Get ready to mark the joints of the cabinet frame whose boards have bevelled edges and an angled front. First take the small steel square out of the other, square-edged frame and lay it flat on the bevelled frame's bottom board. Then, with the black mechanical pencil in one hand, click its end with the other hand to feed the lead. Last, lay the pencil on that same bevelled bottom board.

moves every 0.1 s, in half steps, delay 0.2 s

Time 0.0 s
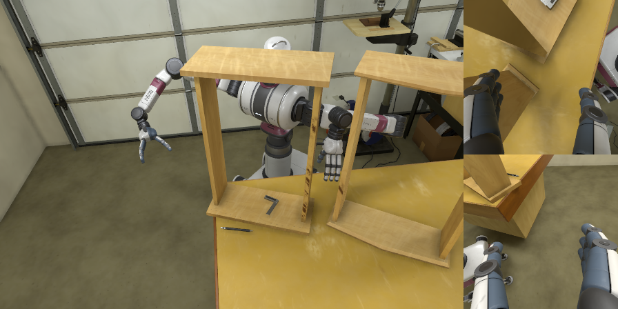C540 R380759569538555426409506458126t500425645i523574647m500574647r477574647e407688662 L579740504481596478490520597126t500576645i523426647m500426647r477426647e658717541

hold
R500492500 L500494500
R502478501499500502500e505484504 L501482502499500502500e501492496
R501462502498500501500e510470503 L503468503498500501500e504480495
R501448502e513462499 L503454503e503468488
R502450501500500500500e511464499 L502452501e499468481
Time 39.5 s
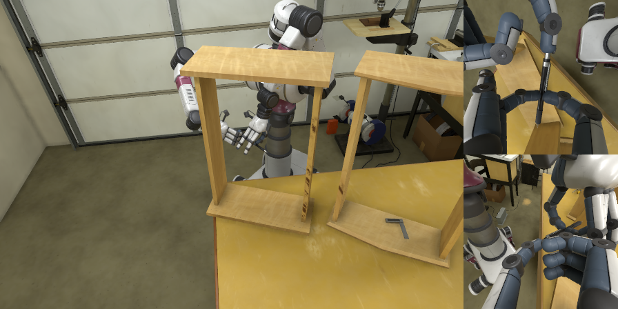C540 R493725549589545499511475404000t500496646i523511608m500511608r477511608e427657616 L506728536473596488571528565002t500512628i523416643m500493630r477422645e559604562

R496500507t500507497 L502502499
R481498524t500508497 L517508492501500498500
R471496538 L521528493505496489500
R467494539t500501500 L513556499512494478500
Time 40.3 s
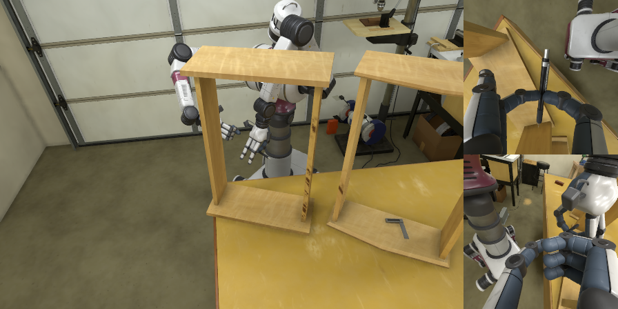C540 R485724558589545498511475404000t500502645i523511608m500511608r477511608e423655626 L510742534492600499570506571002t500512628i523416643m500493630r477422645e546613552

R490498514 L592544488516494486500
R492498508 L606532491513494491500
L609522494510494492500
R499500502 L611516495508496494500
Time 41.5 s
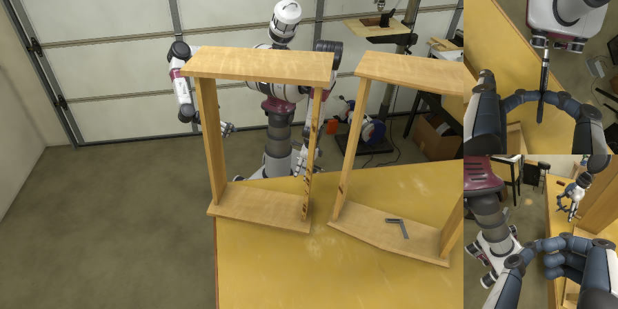C540 R483723562589545498511475404000t500501645i523511608m500511608r477511608e421654629 L578758530506597523561478576002t500512628i523416643m500493630r477423645e576622522

L613506489501498496500
L611506487
L612504485
L612504483499500498500
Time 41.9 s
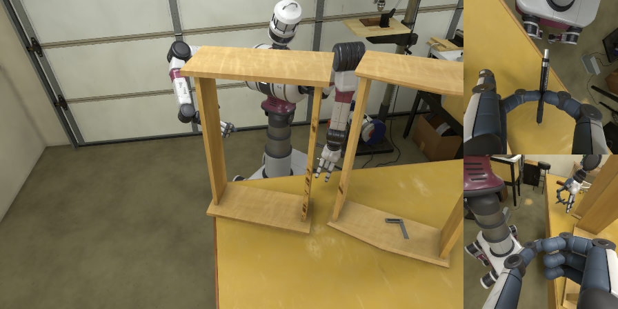C540 R483723562589545499511475404000t500501645i523511608m500511608r477511608e421655629 L598759529506597524560477576002t500512628i523416643m500493630r477423645e594623520

L612506478497500497500
L609506472493502496500
L602508459488504497500
L592510442482506497500
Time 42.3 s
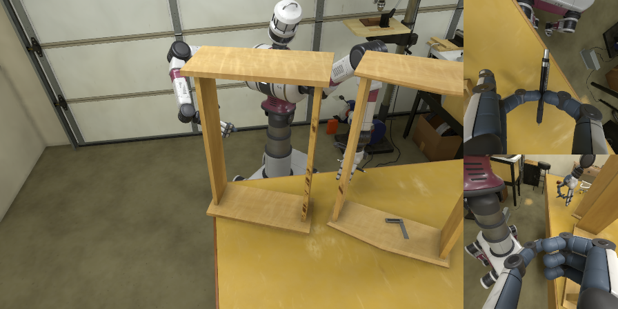C540 R483723562589545499511475404000t500501645i523511608m500511608r477511608e421655629 L621761525507597522560478577002t500512628i523416643m500493630r477423645e611625523

L569510421476510496500
L532508403470514496500
L500504392471518498500
L480500389477520502500
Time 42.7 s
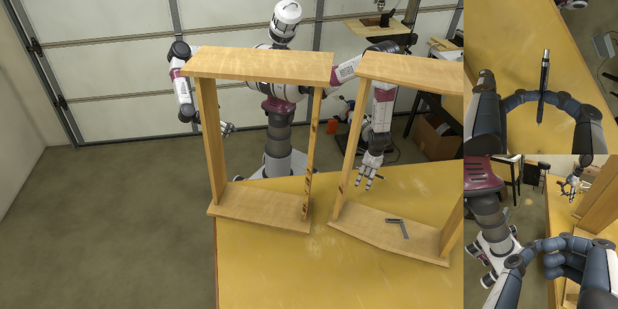C540 R483723562589545498511475404000t500501645i523511608m500511608r477511608e421654629 L635763510509599507565489575002t500512628i523416643m500493630r477423645e620628525

L472496389486520507500
L467492392493520511500e526524495
L460496396495522517500e533532492
L447506405496522524500e531542486
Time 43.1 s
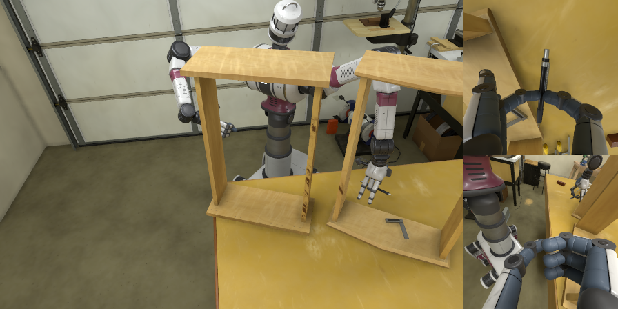C540 R483723562589545498511475404000t500501645i523511608m500511608r477511608e421654629 L630763487505600495575500566002t500512628i523416643m500493630r477423645e623632523

L439522419493520527500e527554478
L439542436489518526500e524562473
L451554458488512520500
L473558478492506512500
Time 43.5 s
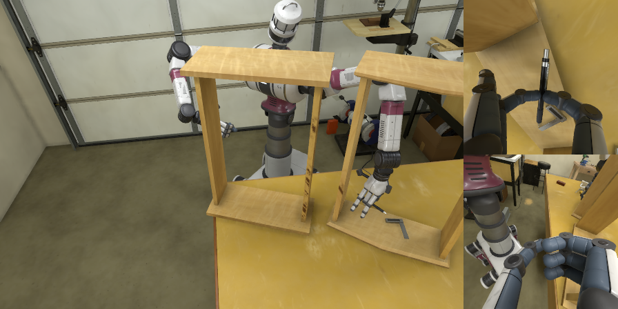C540 R483723562589545498511475404000t500501645i523511608m500511608r477511608e421654629 L616769469484598491583518552002t500512628i523416643m500493630r477423645e629643518

L488546492
L496528499
L498514499
L500508500
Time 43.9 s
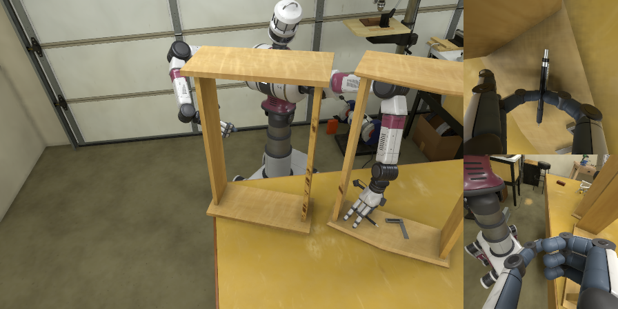C540 R483723561589545498511475404000t500501645i523511608m500511608r477511608e421654629 L614776467481598489583522551002t500512628i523416643m500493630r477423645e632653515

hold
hold
hold
Lt500493497i500496497m500513491
Lt500498499i500499499m500505497
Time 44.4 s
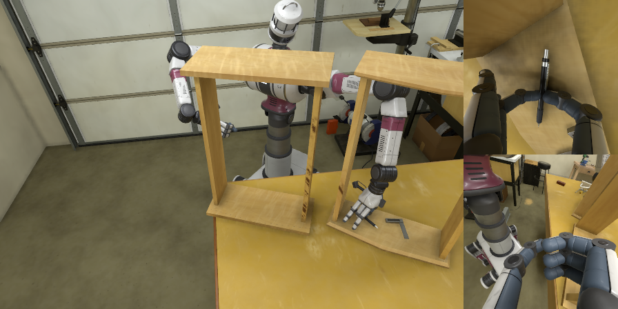C540 R483723562589545499511475404000t500501645i523511608m500511608r477511608e421654629 L614777467481597489583522551002t500512628i523416643m500493630r477423645e632653515

Lt500501500i500499500m500499500
Lt500502500m500498500
Lt500503500m500497500
Lt500505500m500495500
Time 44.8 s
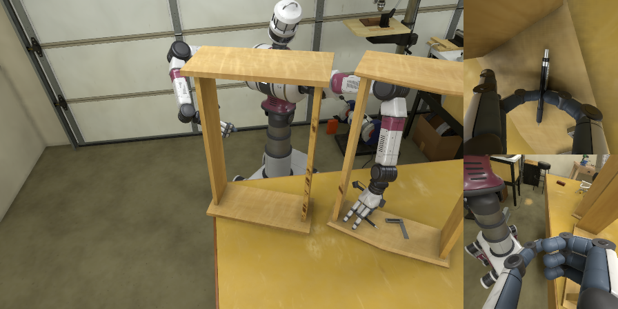C540 R483723562589545499511475404000t500501645i523511608m500511608r477511608e421654629 L614777467481597489583522551004t500513629i523417644m500491630r477423645e632653515

Lt500503500i500490494m500494500r500489494
Lt500502500i500487491m500495500r500483491
Li500488491
Li500490492r500488492
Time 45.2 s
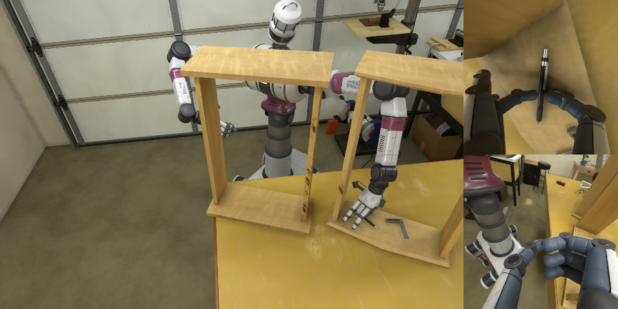C540 R483723562589545499511475404000t500501645i523511608m500511608r477511608e421654629 L614777467481597489583522551013t500517628i523409639m500486630r477414641e632653515

Li500493494r500490492
L502490499498500499500i500495496
L506474500i500497497r500495496
L518448511502498494500
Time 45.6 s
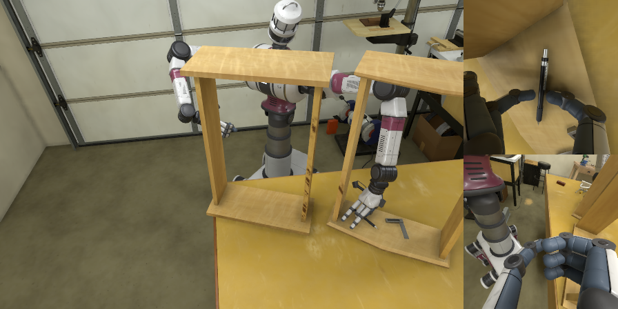C540 R483723562589545499511475404000t500501645i523511608m500511608r477511608e421654629 L614777466481597488583523551015t500517628i523399631m500485630r477400631e632653515

L529428522505494489500e464426517
L543432539509488482500i500496496e448422515
L554450554510484478500i500496496e444432514
L556470569508482477500
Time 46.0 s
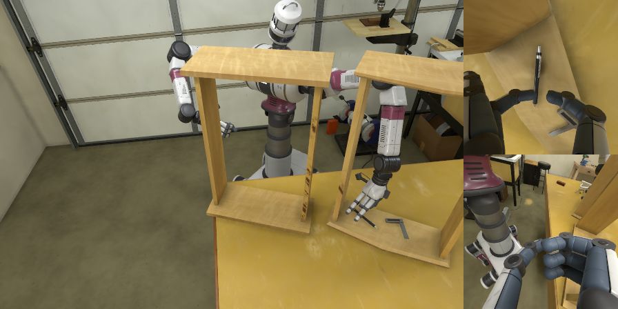C540 R483723562589545499511475404000t500501645i523511608m500511608r477511608e421654629 L620764471488599490582515555015t500518628i523401633m500484630r477398629e626639519

L549484578504482476500
L538492583503482480500
L529498583502484486500
L520500570502486492500i500496496
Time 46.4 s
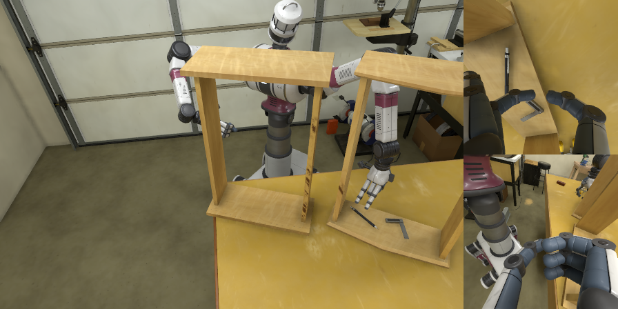C540 R483723562589545499511475404000t500501645i523511608m500511608r477511608e421654629 L631760487505600493576500566015t500518628i523401633m500484630r477398629e616629522

L515500552503490497500
L507500529
L501500511502498499500i500496496
L500500500
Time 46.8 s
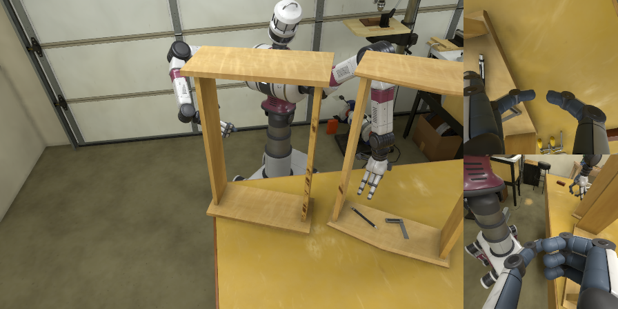C540 R483723562589545499511475404000t500501645i523511608m500511608r477511608e421654629 L634760498509599495570497571015t500518628i523402633m500484630r477398629e615627524

hold
Li500496496
hold
hold
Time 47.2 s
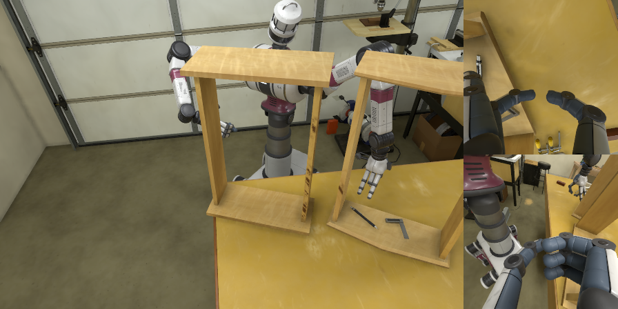C540 R483723562589545499511475404000t500501645i523511608m500511608r477511608e421654629 L634760498510599496570496571015t500518628i523402633m500484630r477398629e614627523

Li500494494
hold
hold
Li500496496
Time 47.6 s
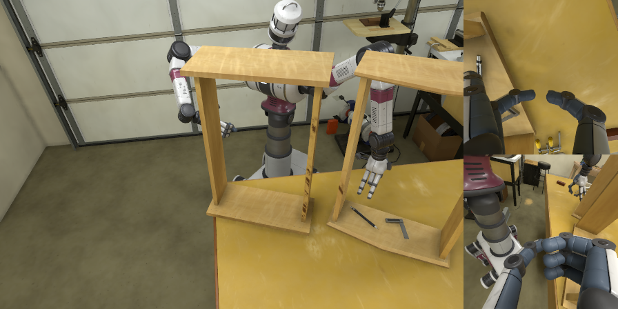C540 R483723562589545499511475404000t500501645i523511608m500511608r477511608e421654629 L634760498510599496570496571015t500518628i523401632m500484630r477398629e614627523

hold
hold
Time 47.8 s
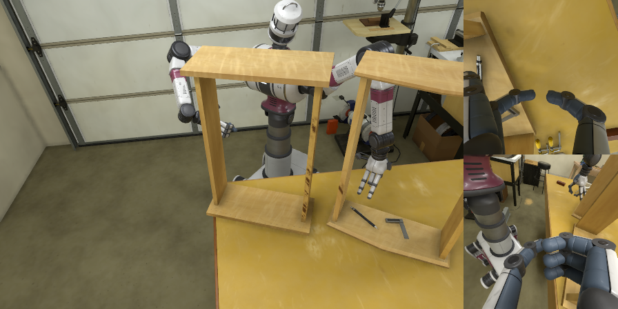C540 R483723562589545499511475404000t500501645i523511608m500511608r477511608e421654629 L634760498510599496570496571015t500518628i523401632m500484630r477398629e614627523

hold
hold
Li500496496
hold
hold
hold
Li500496496
hold
hold
hold
Li500496496
hold
hold
hold
Li500496496
hold
hold
hold
Li500496496
hold
hold
hold
Li500496497
hold
hold
Li500496496
hold
Li500496497
Li500497498
Li500497497
hold
Li500498498
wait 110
done
